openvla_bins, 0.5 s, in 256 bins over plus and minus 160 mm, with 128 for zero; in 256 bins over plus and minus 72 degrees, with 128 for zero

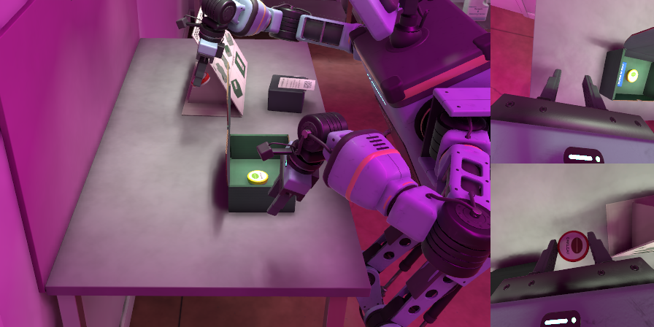R -132 -243 1679, -30 80 51, -1 -54 84, 53. L 60 77 1233, -40 65 65, 6 -68 73, 40. Base. Camera 888, 2 -84 -54

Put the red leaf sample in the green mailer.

128 128 128 128 128 128 115 128 128 128 128 128 128 92 78 132 128
